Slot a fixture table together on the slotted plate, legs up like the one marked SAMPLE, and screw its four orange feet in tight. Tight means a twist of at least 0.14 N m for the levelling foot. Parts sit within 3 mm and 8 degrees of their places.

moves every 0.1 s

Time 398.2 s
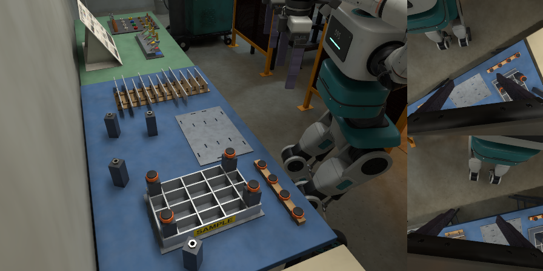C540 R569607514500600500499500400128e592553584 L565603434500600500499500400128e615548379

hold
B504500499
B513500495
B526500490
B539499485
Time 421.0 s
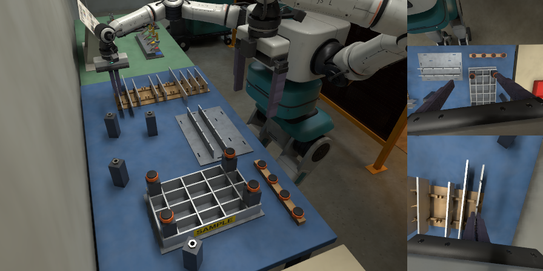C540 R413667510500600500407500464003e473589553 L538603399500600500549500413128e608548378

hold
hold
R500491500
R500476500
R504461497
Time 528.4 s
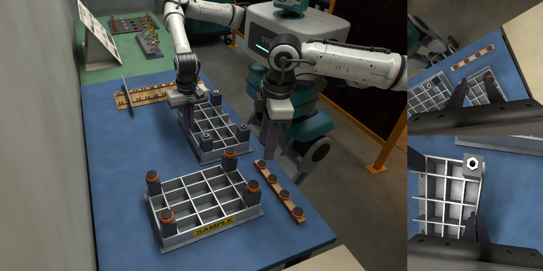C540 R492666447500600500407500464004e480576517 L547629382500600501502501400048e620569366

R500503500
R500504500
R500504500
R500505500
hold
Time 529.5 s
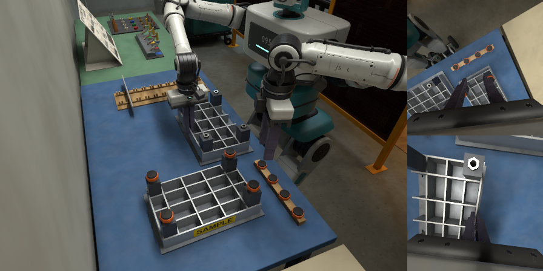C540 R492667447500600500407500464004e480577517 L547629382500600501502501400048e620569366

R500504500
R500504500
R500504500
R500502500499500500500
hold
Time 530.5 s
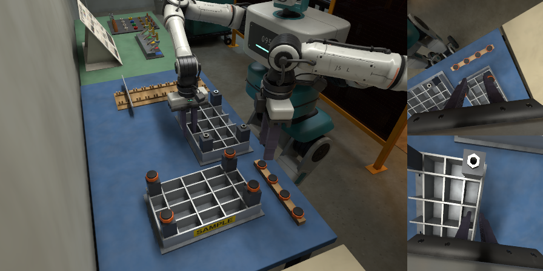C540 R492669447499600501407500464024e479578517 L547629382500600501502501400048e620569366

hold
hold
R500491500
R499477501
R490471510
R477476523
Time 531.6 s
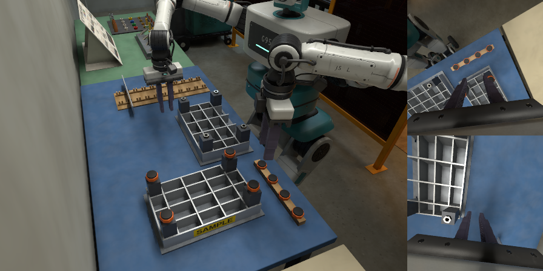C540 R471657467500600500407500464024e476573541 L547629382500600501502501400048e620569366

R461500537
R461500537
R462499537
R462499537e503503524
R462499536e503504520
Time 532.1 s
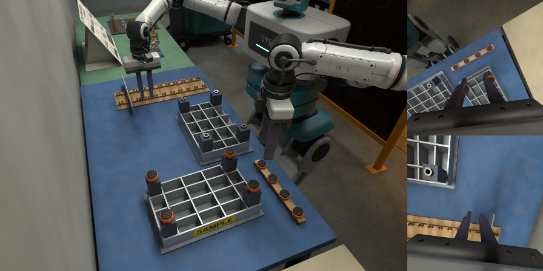C540 R447656490500600500407500464024e476577557 L547629382500600501502501400048e620569366

R462498536e503505517
R462499537e503505515
R462499536e502505511
R462501536e501506507
R468508530
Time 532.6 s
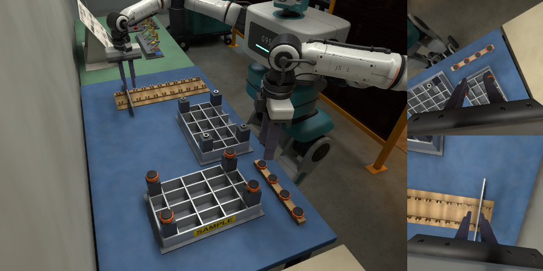C540 R426656510500600500407500464024e477580564 L547629382500600501502501400048e620569366

R480521519
R491525508
R497519502
R499511500
R500506500
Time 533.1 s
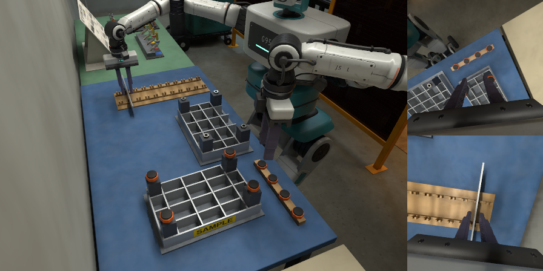C540 R422666513500600500407500464024e476585564 L547629382500600501502501400048e620569366

R500503500
hold
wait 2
R501500500500500500476
hold
R500500500
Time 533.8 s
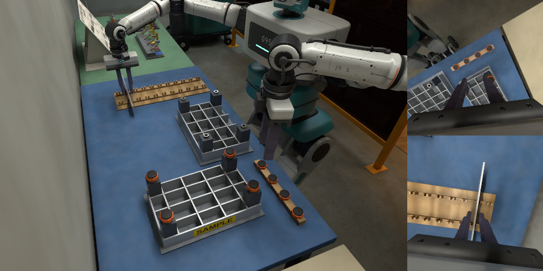C540 R422667513499600500407500464024e476586564 L547629382500600501502501400048e620569366

hold
hold
hold
R500492500
R500477500
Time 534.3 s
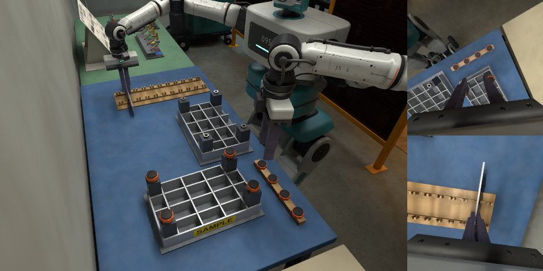C540 R422666513500600501407500464004e476585564 L546629382500600501502501400048e620569366

R500460499
R500450499
R506448497e505478500
R516452493e507478503
R528462487e508482506
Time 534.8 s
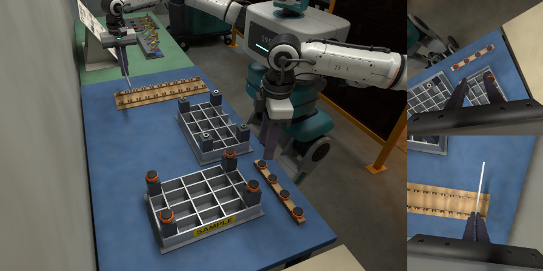C540 R425641512499600500407499464004e479575565 L546629382500600501502501400048e620569366

R539476482e508487509
R546487479e506491508
R549494478e505493506
R549497478e504493503
R549499478e502493499
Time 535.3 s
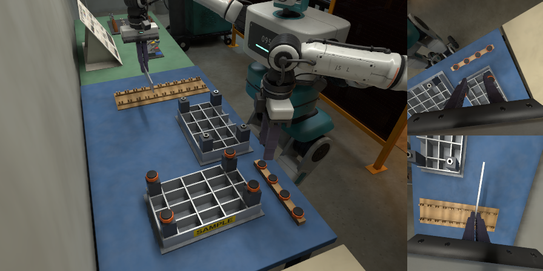C540 R450634501498600501407499464004e482570569 L547629382500600501502501400048e620569366

R549499477e501493496
R548499477e501491492
R549499477e500490488
R549500477e500489485
R549499477e500488481
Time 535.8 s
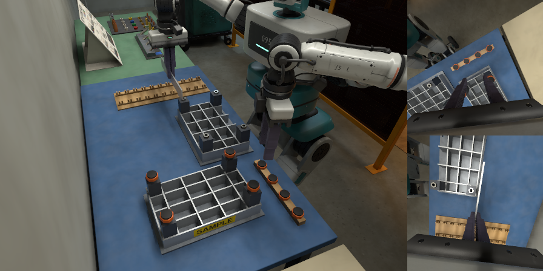C540 R474634490499600501407499464004e483564563 L547629382500600501502501400048e620569366

R549499477e501487477
R549499477e502485474
R549499477
R549499477
R550500477
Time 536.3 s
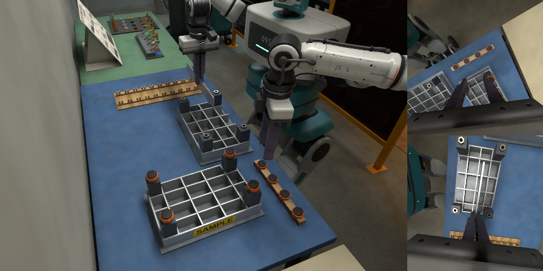C540 R504634477499600501407499464004e484556548 L547629382500600501502501400048e619569366

R549501477
R549503477e512486460
R546510478e514488458
R543520480
R532532484
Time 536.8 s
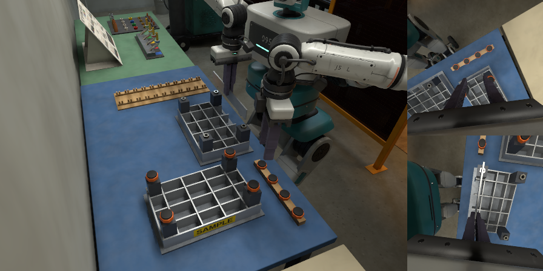C540 R530639466498600501407499464004e491550525 L547629382500600501502501400048e619569366

R517543491
R506546496
R502542499
R501533500e500511485
R500521500e502506490
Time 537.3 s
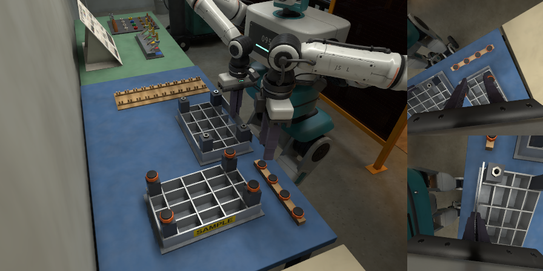C540 R535662463499600501407500464004e491557511 L547629382500600501502501400048e620569366

R499511499
R499505500
R500501500
hold
hold
hold
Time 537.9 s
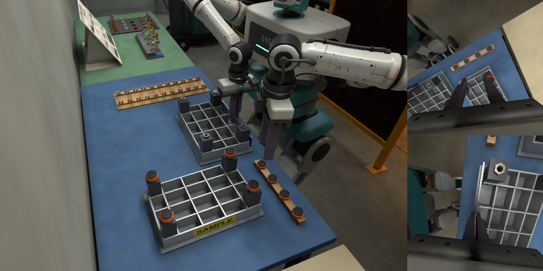C540 R534665463499600501407500464004e491559510 L547629382500600501502501400048e620569366

R498501499
R497502499
R497502499
R498502500
R500503500
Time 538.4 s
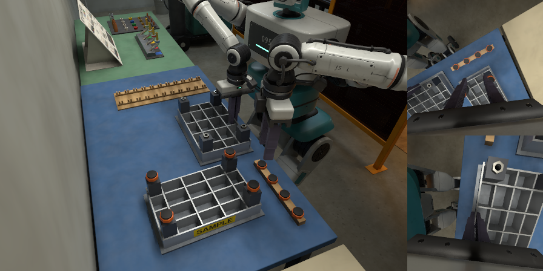C540 R533667463499600501407500464004e491560510 L547629382500600501502501400048e620569366

R500504500
R500504500
R500505499
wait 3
R500503500500500500520
hold
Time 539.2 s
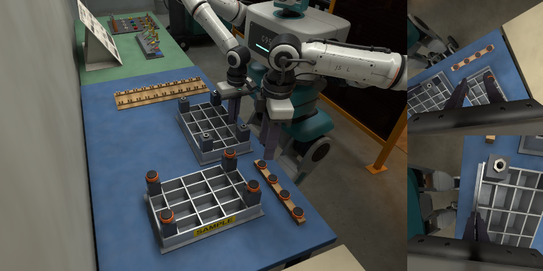C540 R533669463499600501407500464004e490561509 L547629382500600501502501400048e620569366

hold
hold
hold
R500500500
R500492500 L502495499500498500500
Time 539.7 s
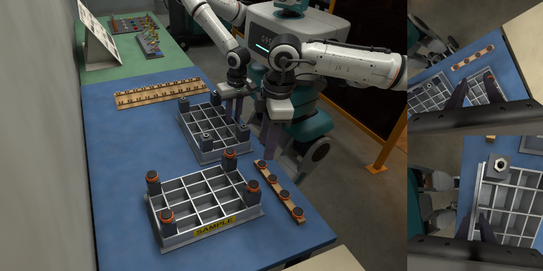C540 R533669463499600501407500464024e490561508 L547629382500600501502501400048e620569366

R500477500 L505488496500495500500
R497465505500496500500 L511496491500490500500
R491460515500488500500 L518517485500484500500
R484463525500480500500 L523533481500481500500
R477471535500472500500 L523538480500480500500
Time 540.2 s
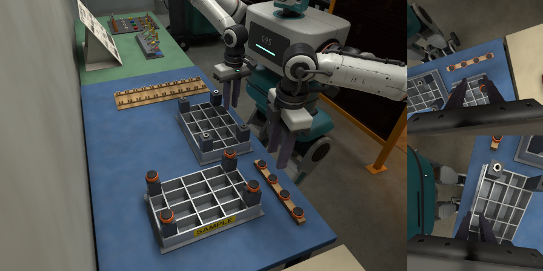C540 R529652469499600500414499448024e487555524 L554634376499600501525501403048e628577365

R474479541501468500500e486507560 L523539480499480499500e524539499
R472484543501466500500e490511561 L523538481499480499500
R472486543501465500500e494516563 L523538480500479499500
R472487543501465500500 L522538481500480500500
R471487544501465501500 L519537484499484500500
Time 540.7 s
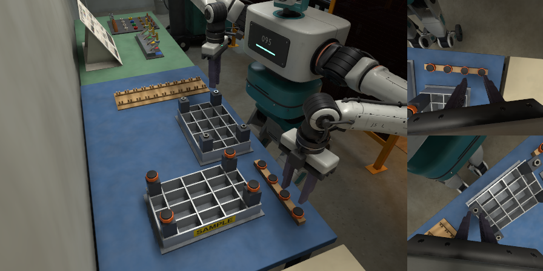C540 R514642492500600498463498407024e482563560 L567656365500600501560501420048e642596367

R471486544502465501500 L513534490499489500500
R472487544502465501500 L507528495499494499500
R472487543501465500500e520526549 L502519498
R472487544501465500500e524524545 L500511499500500500500
R471486544502466501500 L500506500
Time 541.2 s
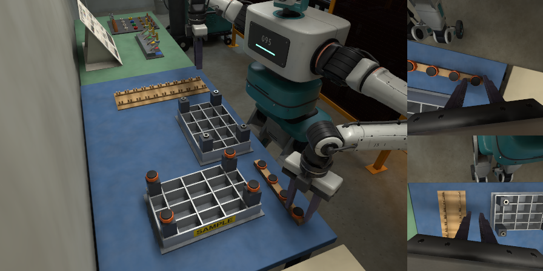C540 R500635513501600498522498402024e492578591 L571669362500600500569500427048e645600369

R473487541502468501500 L500503500
R477489536501472501500
R484492526501480501500
R492497512502491500500
hold
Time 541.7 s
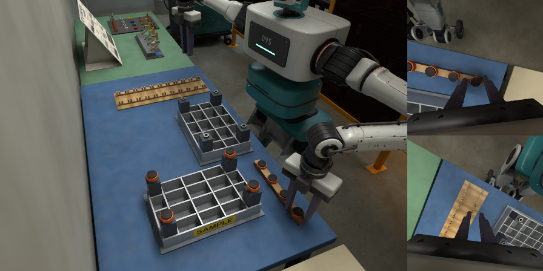C540 R489629531500600498565498424024e500587602 L570670362500600501568500427048e645600369

hold
R500500500500500501500
hold
hold
L500500500500500500460
L500500500500500500460
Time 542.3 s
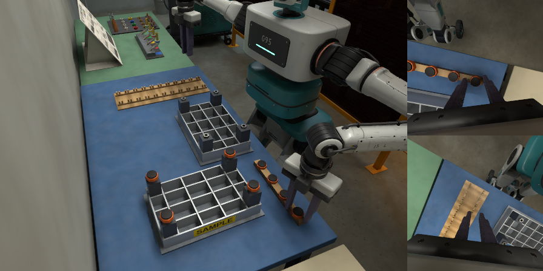C540 R488629531500600499566499425024e500587601 L570670362500600501568500427048e645600369

L500500500500500500460
hold
L500500500500500500462
hold
L500492501
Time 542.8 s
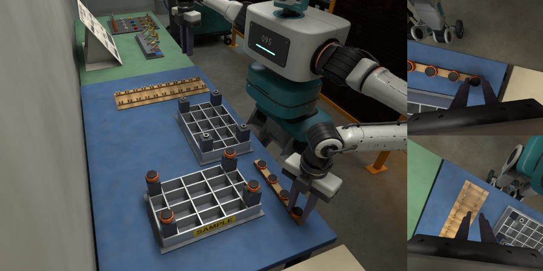C540 R488629531500600499566499425024e500587601 L571669362500600501568500427032e645600369

L499478502500499500500
L492471512500497500500
L481473526500495500500
L474479535500493500500
L471486540501492500500
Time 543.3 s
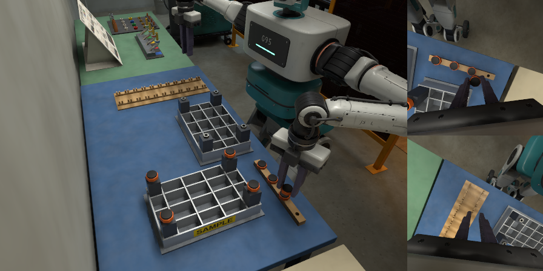C540 R488629531500600499566500425024e500587601 L563657372500600500574500432032e638593366

L470489541501491500500
L470489541501491500500
L469489542501491501500
L469489542501491501500
L469489541501492501500e452471506
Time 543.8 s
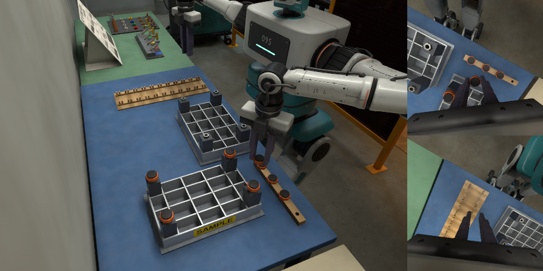C540 R488629531500600499566500425024e500587601 L547651395500600500584500446032e614577363

L469488541501492501500
L469488541501491501500
L469489541501491501500
L469489541501491501500
L469489542500491501500e456481525
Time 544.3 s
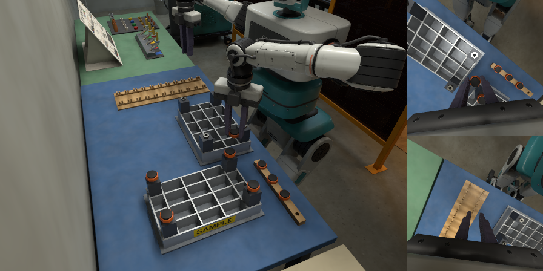C540 R488629531500600499566500425024e500587601 L528644420500600500593500462032e587564371

L469489542500491500500e457481529
L469488541501491500500e461486530
L470489541501492501500e465489530
L470489541501492501500e467491532
L470489541500491501500
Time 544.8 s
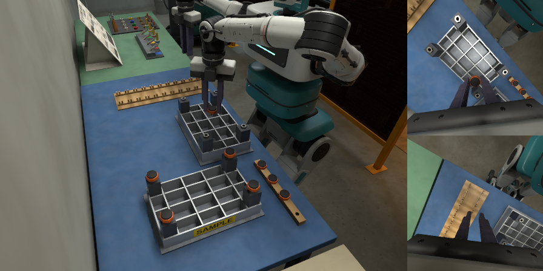C540 R488629531500600499566500425024e500587601 L513638440500600500597500477032e565556388

L470489540500491501500
L470489540501492501500
L470488541501492501500
L470488541500491501500e478498544
L470489541500491501500e480500547
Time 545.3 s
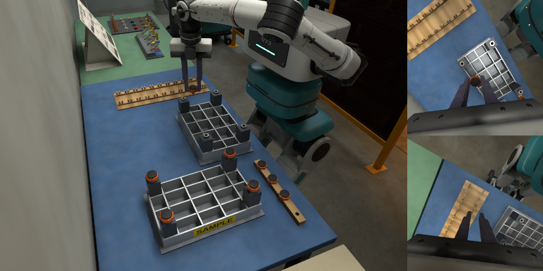C540 R488629531500600499566500425024e500587601 L494631465501600500600499495032e549555411

L472495536500492501500e482506542
L478504529500494501500e485510533
L486510518500496501500e490509520
L494512507e496506506
L498510501
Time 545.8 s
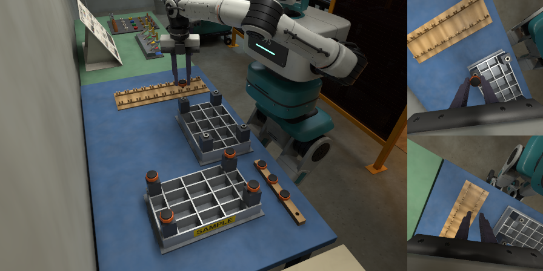C540 R488629531500600499566499425024e500587601 L486634477500600500600500504032e542560427

L500507499
L500503499
hold
hold
L500505499
L500510499
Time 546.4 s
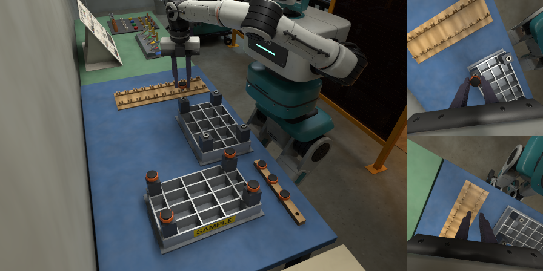C540 R488629531500600499566499425024e500587601 L486636476500600500600500504032e541561426

L500514499
L500516500
L500514500
L500511500
L500509500
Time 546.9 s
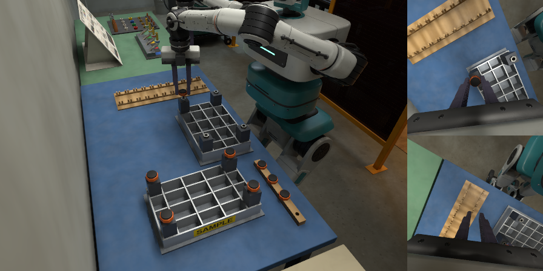C540 R488629531500600499566499425024e500587601 L486644476500600500600500504032e540564425

L500508500
L500508500
L500507500
L500504500
hold
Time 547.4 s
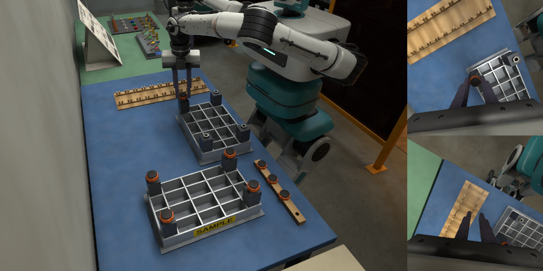C540 R489629531500600499566499425024e500587601 L486647476499600500600501504032e539565425

hold
L500503500500524500500e500503497
L501503499500548500500
L501503499500555500500e497510493
L500503499500556499500
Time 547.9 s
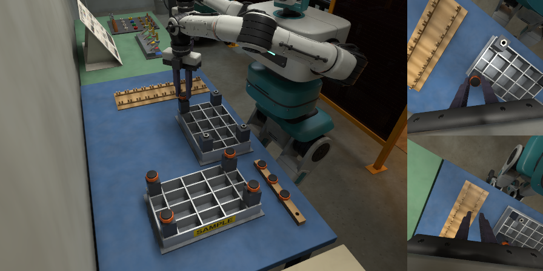C540 R488629531500600499566499425024e500587601 L486647476499600500591501459032e539567423

L500503499500557499500
L500503499500557500500e497511495
L500503499500556500500
L500503499500556500500e497509497
L500503499500556500500
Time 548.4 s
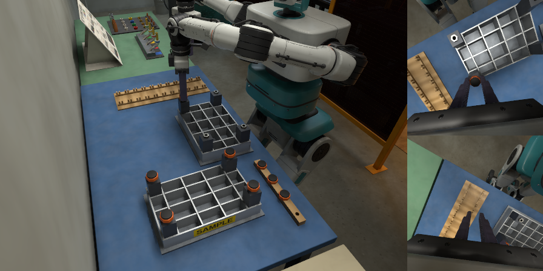C540 R489629531500600499566499425024e500587601 L487647476500600501508501400032e537573420

L500503499500557500500
L499503499500557500500e498509499
L499503499500556500500
L499503499500556500500
L499503499500557500500e498507499
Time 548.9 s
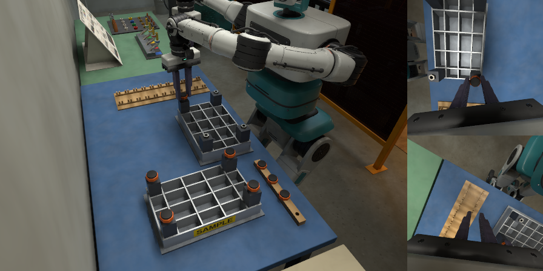C540 R488629531500600499566499425024e500587601 L486647475501600500411501454032e536578419

L499503500500557500500
L499503500500556500500
L499503500500556500500e499506500
L499503500500557500500
L499503500500557500500
